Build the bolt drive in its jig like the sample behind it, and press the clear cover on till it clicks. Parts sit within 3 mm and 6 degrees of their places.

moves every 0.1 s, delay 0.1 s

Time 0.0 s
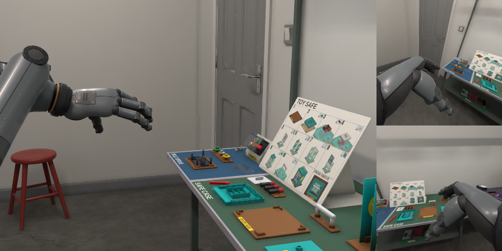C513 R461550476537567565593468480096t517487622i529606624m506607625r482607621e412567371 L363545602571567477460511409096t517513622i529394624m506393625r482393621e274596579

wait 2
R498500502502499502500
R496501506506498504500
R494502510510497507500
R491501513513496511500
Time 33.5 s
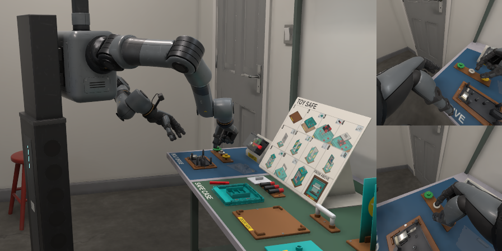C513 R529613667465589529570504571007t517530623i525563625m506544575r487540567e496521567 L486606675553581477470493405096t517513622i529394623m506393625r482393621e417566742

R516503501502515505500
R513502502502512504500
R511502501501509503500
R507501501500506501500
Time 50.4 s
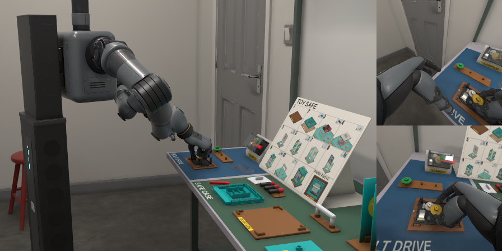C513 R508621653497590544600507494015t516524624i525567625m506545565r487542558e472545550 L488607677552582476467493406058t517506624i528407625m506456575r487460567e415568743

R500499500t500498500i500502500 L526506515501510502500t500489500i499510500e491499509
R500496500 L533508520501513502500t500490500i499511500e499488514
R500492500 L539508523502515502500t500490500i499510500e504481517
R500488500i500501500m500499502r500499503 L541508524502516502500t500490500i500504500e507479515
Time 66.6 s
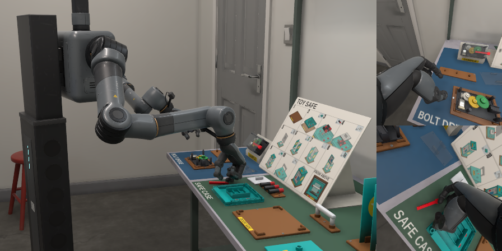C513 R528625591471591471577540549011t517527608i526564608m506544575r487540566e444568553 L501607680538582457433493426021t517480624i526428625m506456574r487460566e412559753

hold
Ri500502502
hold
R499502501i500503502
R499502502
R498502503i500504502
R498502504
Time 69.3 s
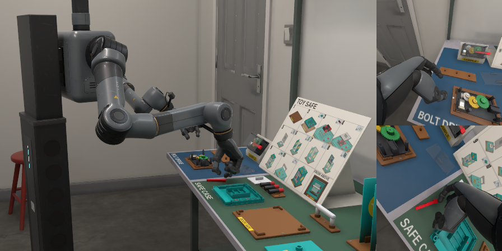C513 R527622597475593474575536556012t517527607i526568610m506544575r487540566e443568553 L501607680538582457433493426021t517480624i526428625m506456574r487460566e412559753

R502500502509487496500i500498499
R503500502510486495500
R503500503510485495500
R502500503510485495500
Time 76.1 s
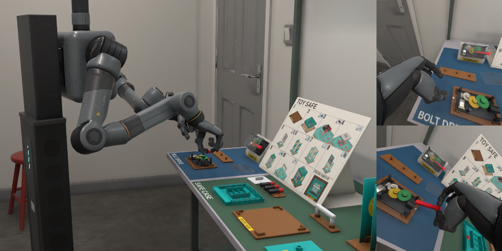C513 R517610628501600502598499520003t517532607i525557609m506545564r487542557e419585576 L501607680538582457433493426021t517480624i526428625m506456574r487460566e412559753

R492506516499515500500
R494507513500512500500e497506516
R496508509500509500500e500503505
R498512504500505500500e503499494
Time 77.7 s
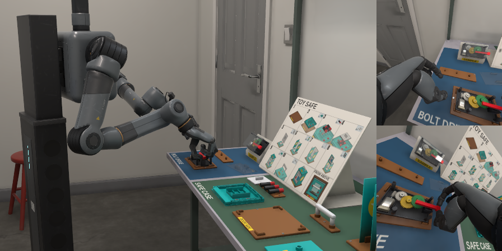C513 R513618636507600503600493496003t517532607i525557609m506545564r487542557e416586579 L501607680538582457433493426021t517480624i526428625m506456574r487460566e412559753

R501505500
R500505500
hold
hold
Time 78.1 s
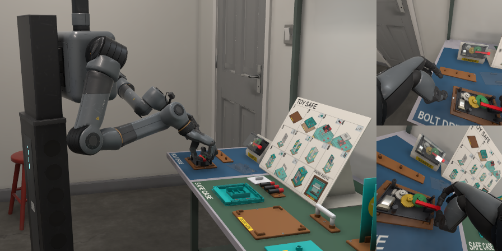C513 R514620636507600503600493496003t517532607i525557609m506545564r487542557e416586580 L501607680538582457433493426021t517480624i526428625m506456574r487460566e412559753

hold
Rt501503499i500496498
Rt500501500i500499500
Rt500499500i500501500
Rt500498500i500502500
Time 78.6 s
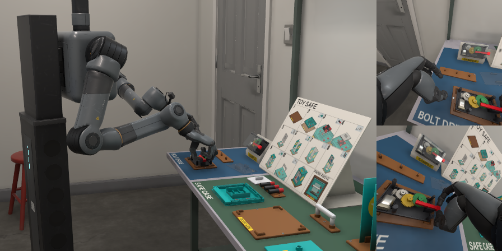C513 R514620636507600503600493496004t517531608i525557609m506545564r487542557e416586580 L501607680538582457433493426021t517480624i526428625m506456574r487460566e412559753

Rt500497500i500503500
Rt500497500i500503500
Ri500503500m500500501r500500501
Rt500501500i500503500m500499505r500499505
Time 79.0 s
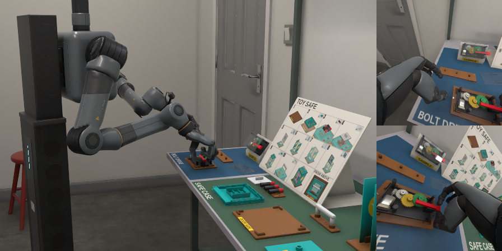C513 R514620636507600503600493496008t517528607i525561609m506545564r487542557e416586580 L501607680538582457433493426021t517480624i526428625m506456574r487460566e412559753

R500498500m500500506r500498506
R500494500m500500506r500498506
R500490500m500500506r500499505
R500488500t500501500m500499505
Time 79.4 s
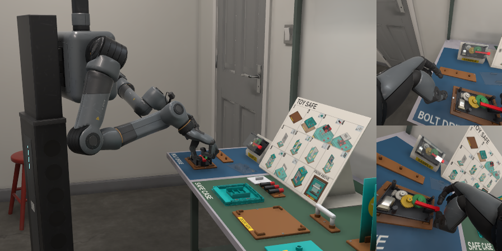C513 R514618636507600503600493496008t517529608i525563609m506544571r487540564e416586580 L501607680538582457433493426021t517480624i526428625m506456574r487460566e412559753

R500486500
R500484500m500500502r500500501
R500487500
hold
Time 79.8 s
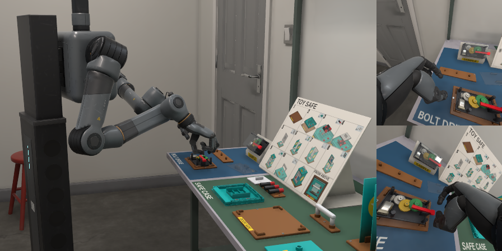C513 R514612636507600503600493496007t517530608i525563609m506544575r487540566e417587580 L501607680538582457433493426021t517480624i526428625m506456574r487460566e412559753

R500499500
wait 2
Rt500499501i500501501
Rt500493508i501510510
Rt500478515i502526516
Rt500466514i503536512
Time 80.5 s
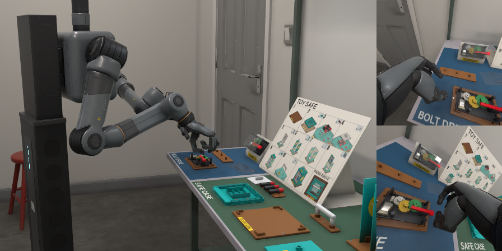C513 R514612636507600503600493496014t517526612i526569616m506544575r487540566e417587580 L501607680538582457433493426021t517480624i526428625m506456574r487460566e412559753

Rt501467507i503530504
Rt500477500
Ri501507499
hold
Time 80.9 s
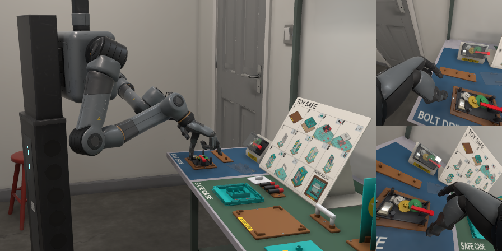C513 R514612636507600503600493496068t517490623i529604624m506544575r487540566e417587580 L501607680538582457433493426021t517480624i526428625m506456574r487460566e412559753

hold
R506497499500498500500t500505501i499496501 L492500498
R513495497500496500500t500511502i499491501 L484499496500500499500
R521493496500494501500i499490500 L477499494
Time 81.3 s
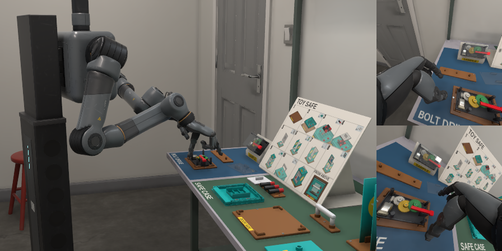C513 R515611636507600503600493498065t517490623i528600625m506544575r487540566e420587580 L499607680538582457433493426021t517480624i526428625m506456574r487460566e410560754

R527492494500493501500t500512500i499493499 L472500492e489504503
R535493493500491501500t500511500 L475500493e491503503
R542496492499489501500t500509500i500494499 L481500495499499500500e492503502
R544500492499488501500i500497500 L490501497
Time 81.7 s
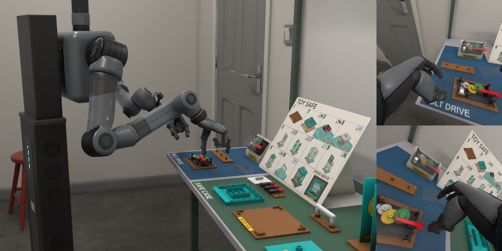C513 R528609633505600503599495510045t517505624i528590625m506544575r487540566e434588578 L488606677539582457433493426021t517480624i526428625m506456574r487460566e406561755

R543505492500488501500i500496500 L497500498500500500500
R537509492500489500500i500499500
R530511494499491500500t500504500i500495500m500500498r500501499 L500500500
R521511496499494500500t500497500i500501500m500499500r500500501
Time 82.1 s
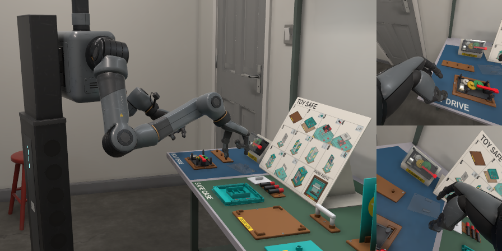C513 R545611630503600503596497527040t517508624i527586625m506544575r487540566e447585576 L487606676539582457434493426021t517480624i526428625m506456574r487460566e406562755

R515508497500496500500t500501500i500497500m500500499r500501500
R507505498t500499500i500500499m500500501r500500501
Ri500497500
Rt500505500i499494500m500500499r500500498
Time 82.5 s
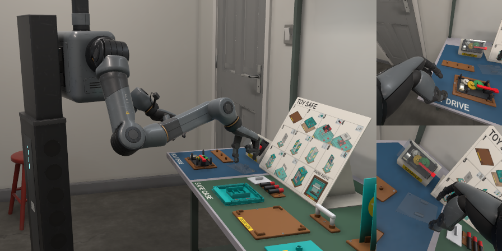C513 R551614629502600502595497532038t517509624i527583625m506544574r487541567e450585575 L487607676539582457434493426021t517480624i526428625m506456574r487460566e406562755

Rt500498499i500500501m500500501r500499500
Rt500499500i500502500r500500501
Rm500500501r500500501
R499501504
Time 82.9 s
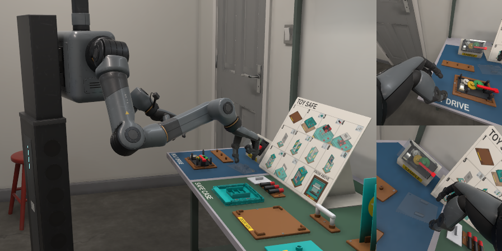C513 R551614629502600502595497532038t517508624i527583625m506544575r487540567e450585575 L487607676539582457434493426021t517480624i526428625m506456574r487460566e406562755

R497504509
R496508514500499500500
R495510516
R495511513
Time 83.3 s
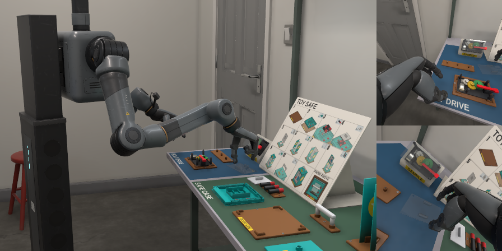C513 R550616632502600502594497533039t517508624i527584625m506544575r487540567e450585577 L487607676539582457434493426021t517480624i526428625m506456574r487460566e406562755

R498511507
R499511503
R500511501
R500509500
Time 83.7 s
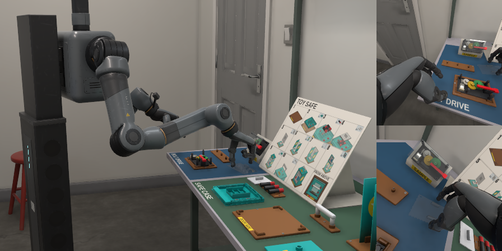C513 R548621636502600502594497533039t517508624i527584625m506544575r487540567e449587579 L487607676539582457434493426021t517480624i526428625m506456574r487460566e406562755

hold
hold
R499500500
hold
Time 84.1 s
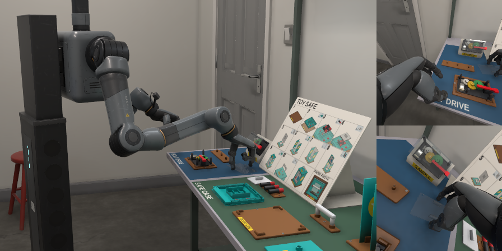C513 R548623636502600502594497533039t517508624i527584625m506544575r487540567e449587580 L487607676539582457434493426021t517480624i526428625m506456574r487460566e406562755

Rt500504500i500495500
hold
Ri500495500
Rt500502500i500495500
Rt500502500i500495500
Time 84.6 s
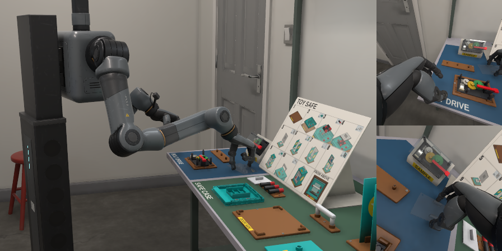C513 R548623636502600502594497533033t517511624i526579625m506544575r487540567e448587579 L487607676539582457434493426021t517480624i526428625m506456574r487460566e406562755

Ri500495500
Rt500503500i500500499
Rt500504500i500501500
hold
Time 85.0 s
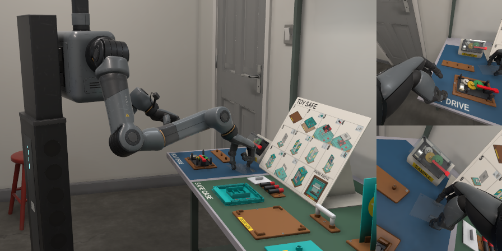C513 R548623637502600502594497533030t517513624i526576625m506544575r487540567e449587580 L487607676539582457434493426021t517480624i526428625m506456574r487460566e406562755

Rt500505499
Rt500505500
Rt500505500
Rt500503500i499495500m500500499
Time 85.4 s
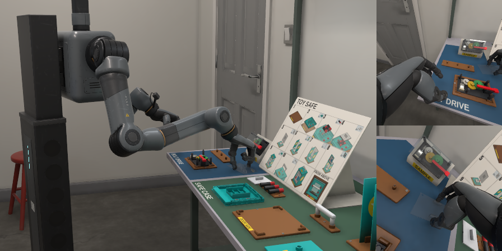C513 R548623636502600502594497533028t517516624i526578625m506544575r487540567e449587579 L487607676539582457434493426021t517480624i526428625m506456574r487460566e406562755

Rt501506499i499491499m500500497r500500498
Rt501509499i499487498r500500497
Rm500500497
Rt501512498i499488498m500500497r500500497
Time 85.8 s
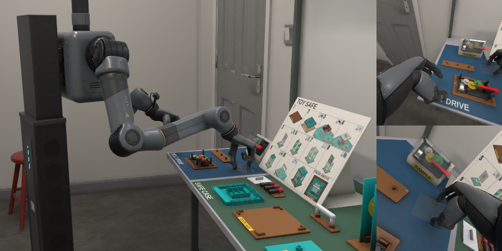C513 R548623637503600502594497533027t516517624i526576625m506544572r487540564e449587579 L487607676539582457434493426021t517480624i526428625m506456574r487460566e406562755

Rm500500497r500500497
R500499500t502512498m500500497
R500496500m500500497r500500497
R501493500
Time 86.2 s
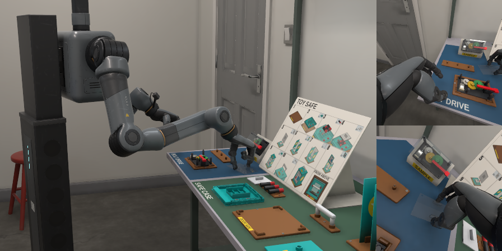C513 R548623636502600502594497533026t516517624i526576625m506544569r487540561e449587579 L487607676539582457434493426021t517480624i526428625m506456574r487460566e406562755

R501491500m500500497r500500497
R500489500
R500488500m500500497r500501498
R500490500
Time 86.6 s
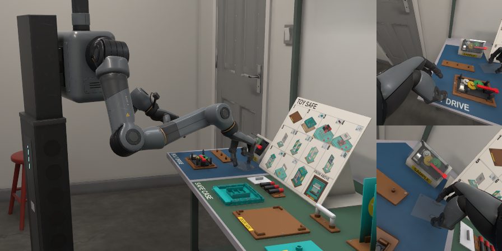C513 R548619636502600502594497533026t516517624i526576625m506544566r487540558e450586579 L487607676539582457434493426021t517480624i526428625m506456574r487460566e406562755

R500495500
Rt503512499m500501499r500501499
hold
hold
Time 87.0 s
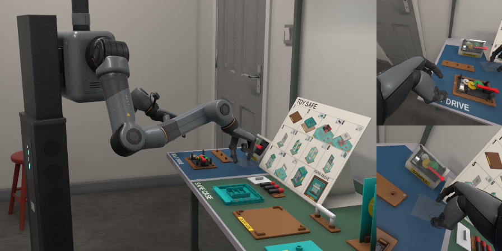C513 R548617636502600502594497533026t516517624i526576625m506544564r487542557e450586579 L487607676539582457434493426021t517480624i526428625m506456574r487460566e406562755

R494494502500502500500e498499497
R488488505500503500500e495500498
R481480508500504500500
R474476511500505500500
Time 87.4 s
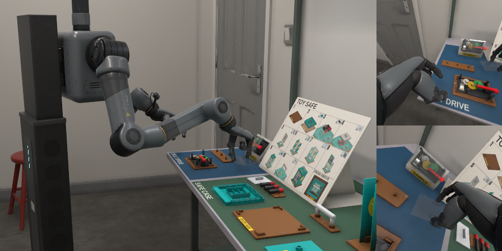C513 R545614638503600502595497530027t516517624i526576625m506545563r487542557e448587579 L487607676539582457434493426021t517480624i526428625m506456574r487460566e406562755

R464478515501507500500
R457483519501508500500
R452492521500509501500
R451500521500509501500
